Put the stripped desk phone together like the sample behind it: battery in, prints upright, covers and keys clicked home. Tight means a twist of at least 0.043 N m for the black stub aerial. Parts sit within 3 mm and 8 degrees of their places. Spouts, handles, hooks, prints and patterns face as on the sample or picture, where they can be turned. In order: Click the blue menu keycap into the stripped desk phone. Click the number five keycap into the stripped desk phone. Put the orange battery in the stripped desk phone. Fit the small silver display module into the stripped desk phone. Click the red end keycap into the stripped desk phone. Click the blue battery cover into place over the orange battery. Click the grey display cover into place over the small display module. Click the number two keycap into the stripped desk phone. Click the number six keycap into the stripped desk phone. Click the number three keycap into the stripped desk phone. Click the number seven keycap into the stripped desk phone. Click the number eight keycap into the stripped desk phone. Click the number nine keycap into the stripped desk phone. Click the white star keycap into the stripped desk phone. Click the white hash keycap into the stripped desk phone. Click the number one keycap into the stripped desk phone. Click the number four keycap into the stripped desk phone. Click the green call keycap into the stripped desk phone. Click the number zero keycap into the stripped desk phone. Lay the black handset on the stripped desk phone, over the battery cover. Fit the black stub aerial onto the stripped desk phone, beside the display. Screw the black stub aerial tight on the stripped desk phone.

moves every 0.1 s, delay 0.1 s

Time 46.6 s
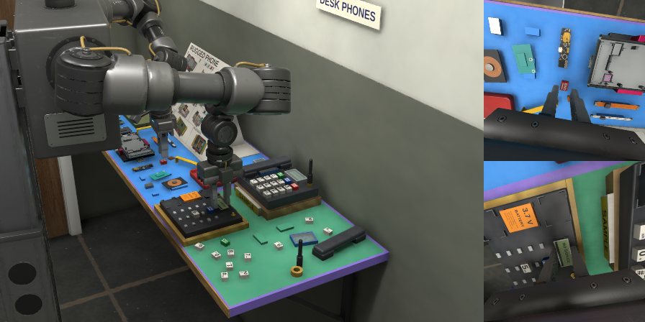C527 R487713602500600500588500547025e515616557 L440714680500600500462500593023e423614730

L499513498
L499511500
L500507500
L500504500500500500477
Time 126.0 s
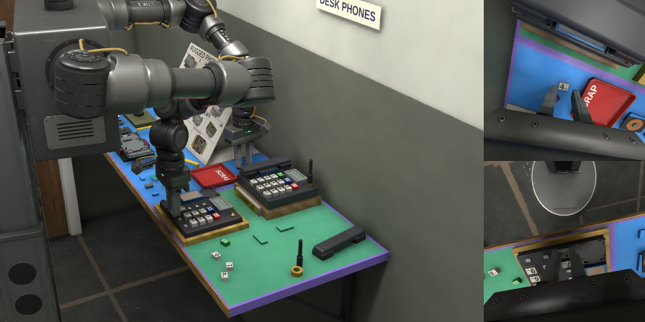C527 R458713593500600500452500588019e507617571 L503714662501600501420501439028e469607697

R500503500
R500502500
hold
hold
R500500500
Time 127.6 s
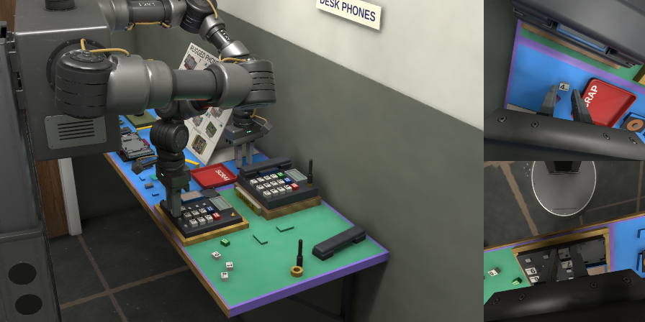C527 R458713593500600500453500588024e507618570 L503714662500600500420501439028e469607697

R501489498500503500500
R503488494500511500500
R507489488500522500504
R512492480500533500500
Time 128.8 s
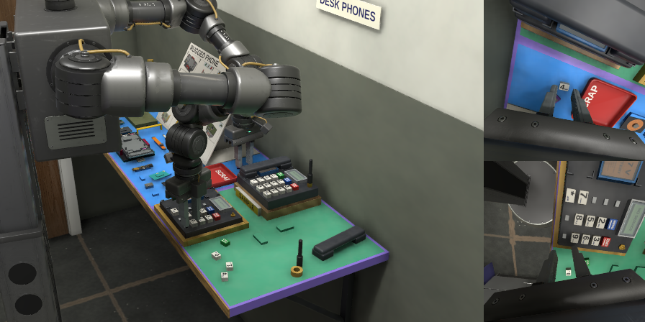C527 R471707571500600500571500571028e520613547 L503714662500600500420501439028e469607697

R516500473500544500500
R516500473500544500500
R516500472500544500500
R515501472500544500500
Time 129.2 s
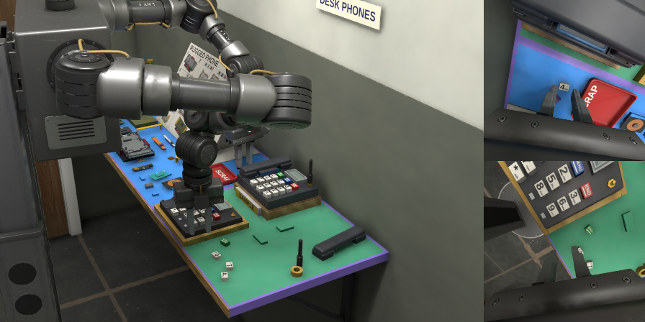C527 R477707560500600500599500517028e524612532 L503714662500600500420501439028e469607697

R515501473500543500500e501495461
R515502473499543500500
R515502473500544500500
R515503473500544500500
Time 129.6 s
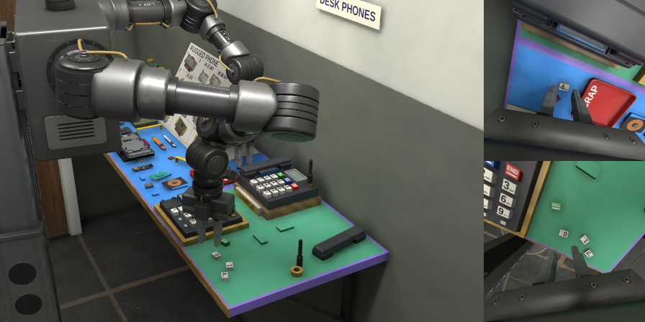C527 R484708549500600500590500456028e525611515 L503714662500600500420501439028e469607697

R515504473500543500500
R514506474500543500500e492498461
R512509478500542500500
R509512485500538500500e490512472
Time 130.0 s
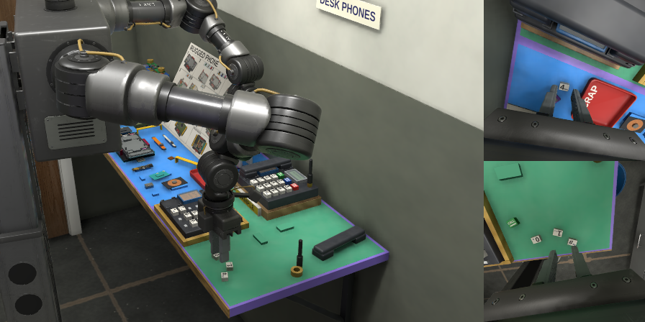C527 R490710538500600500548500412028e522610497 L503714662500600500420501439028e469607697

R505512491500531500500e490518480
R502509496500520500500
R501506499500511500500
R500503501
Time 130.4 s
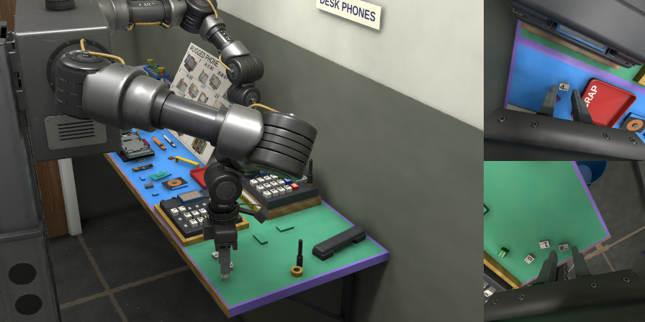C527 R492714535500600500512500401028e519615488 L503714662500600500420501439028e469607697

hold
hold
hold
R499507500
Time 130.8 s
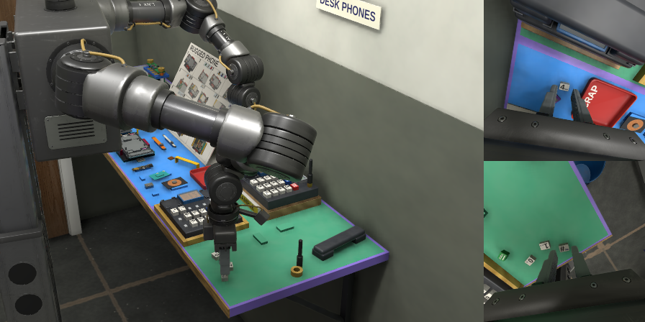C527 R492714535500600500510500400028e519616488 L503714662500600500420501439028e469607697

R499513500
R499515500
R500512500
R500508501500501499500
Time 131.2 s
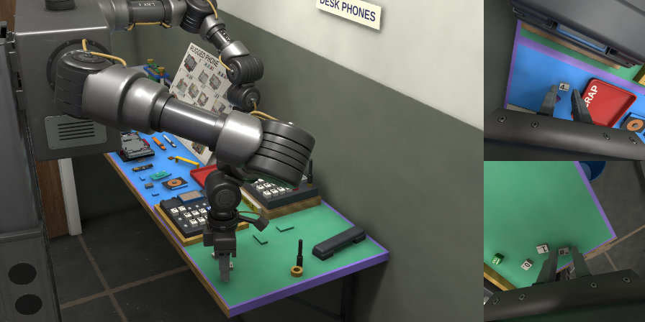C527 R492719535500600500510500401028e518619488 L503714662500600500420501439028e469607697

R500505500
R500502500500500500500
hold
hold
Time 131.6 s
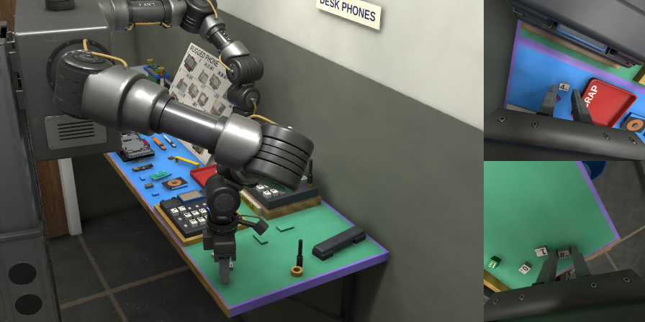C527 R492721535500600500509500400028e518621488 L503714662500600500420501439028e469607697

R500499500500500500472
hold
hold
hold
hold
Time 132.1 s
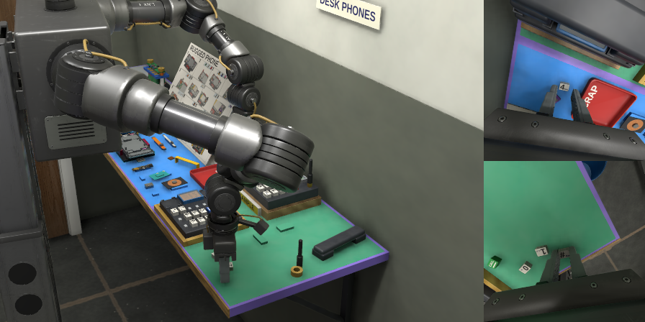C527 R492721535500600500510500400019e518621488 L503714662500600500420501439028e469607697

R500495500
R499488500
R498478502500498500500
R496472507500496500500
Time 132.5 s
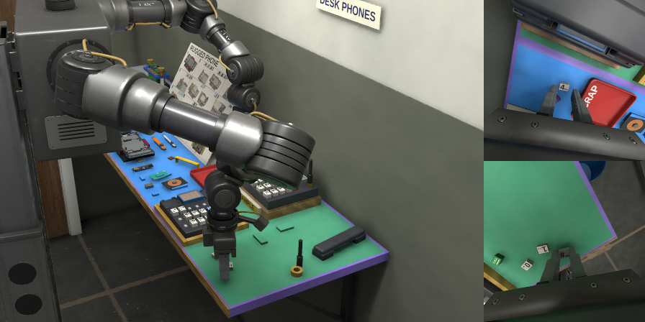C527 R491718535500600500510500400019e518619488 L503714662500600500420501439028e469607697

R489474520500493500500
R481480533499491500500e516489558
R475487542499489500500e514495575
R474492545499489500500e508499578
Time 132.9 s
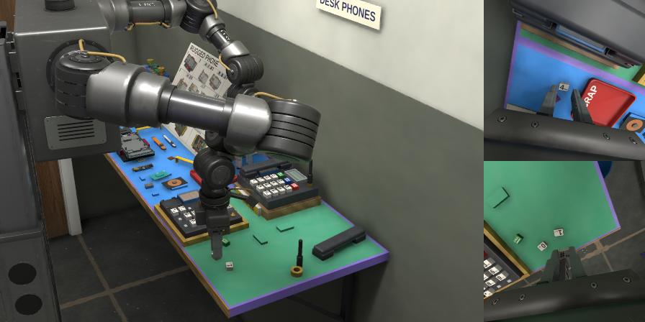C527 R486708544500600500520500402019e523613500 L503714662500600501420501439028e469607697

R473497546500490500500e501504575
R473499545500490500500
R473500544501490500500
R474501543501489500500e486494567
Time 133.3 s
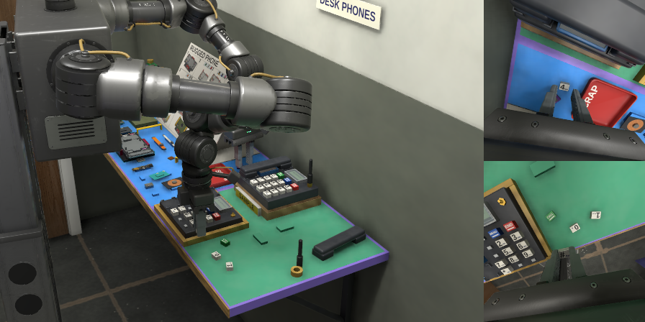C527 R475707563501600500534500406019e523614531 L503714662500600500420501439028e469607697

R478503536500490500500e486492556
R484505528500492500500e486499539
R490506516500495501500e492506517
R496507506500497500500e497506507
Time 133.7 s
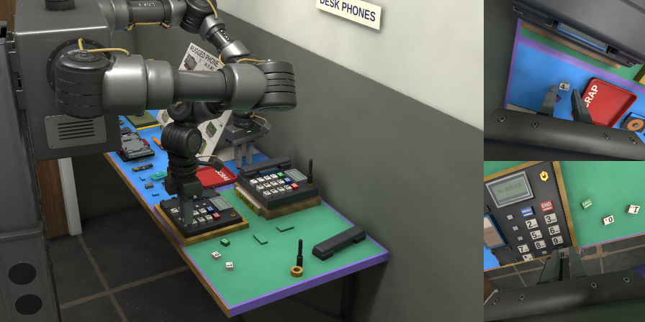C527 R467708576501600500546500411019e517613553 L503714663500600500420501439028e469607697

hold
R500502500
hold
hold
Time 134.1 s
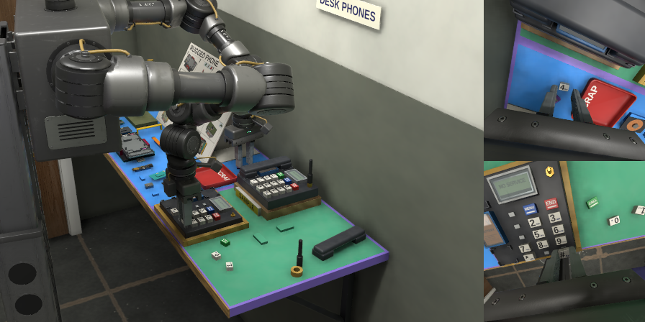C527 R466710577501600500547500412019e516615555 L503714662500600500420501439028e469607697

hold
R500503500
R500506501
R500508501
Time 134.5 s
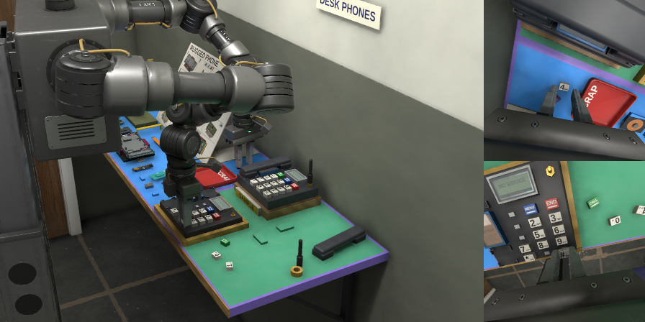C527 R466710577501600500547499412019e516615556 L503714662500600500420501439028e469607697

R500507500
R500506500
R500507500
R500507500
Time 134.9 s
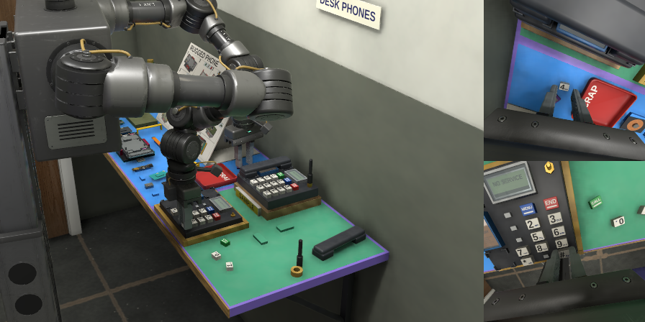C527 R466713577501600500547499412019e516618555 L503714662500600500420501439028e469607697

R500510500
R500511500500500501500
R500509500
R500506500
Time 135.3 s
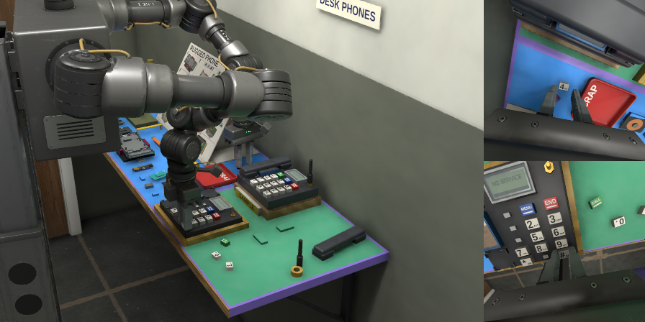C527 R466713577500600500548499412019e516618554 L503714662501600500420501439028e469607697

R500502500
hold
hold
hold
R500500500
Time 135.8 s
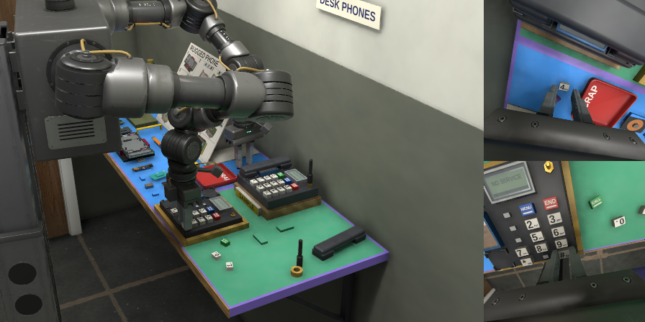C527 R466713577500600500547500412019e516618554 L503714662500600500420501439028e469607697

hold
hold
hold
R500500500500500500510
R500500500500500500505
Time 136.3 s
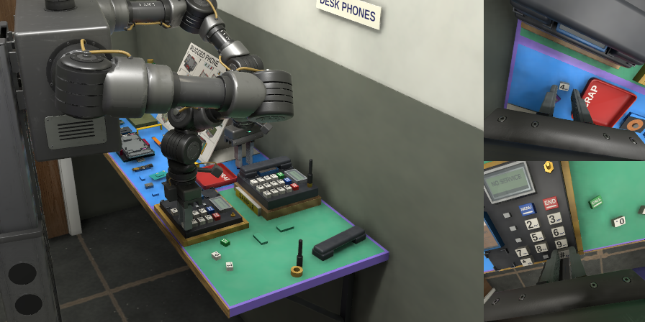C527 R466713577500600500547500412019e516618554 L503714662500600500420501439028e469607697

hold
hold
hold
hold
R500498500
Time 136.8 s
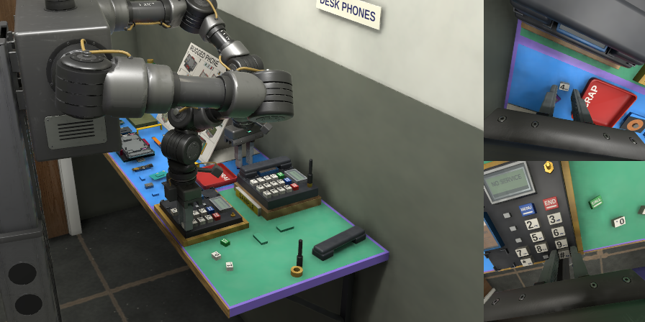C527 R466713577500600500547500412024e516618554 L503714662500600500420501439028e469607697

R500493500
R502488497500497500500
R509485489500490500500
R517487479500482500500
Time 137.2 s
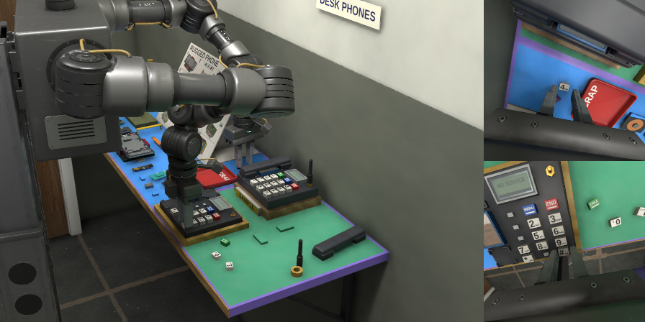C527 R467710576500600500550500413024e517616554 L503714662500600500420501439028e469607697

R527492468500472500500
R533497461500465500500
R535499458500463500500
R534501458500463500500
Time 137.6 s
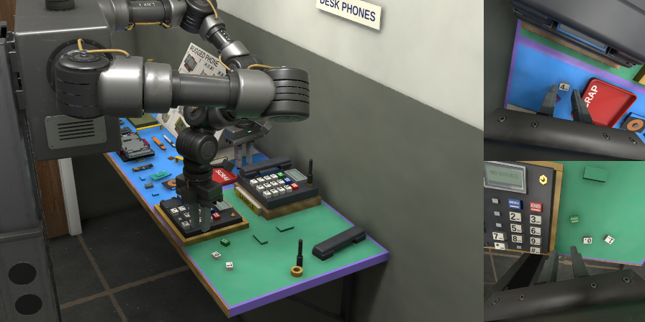C527 R478707564500600500580500440024e523611537 L503714662500600500420501439028e469607697

R534504459500462500500e502494429
R531508463500463500500e497496438
R523513473500467500500
R514516483500473500500
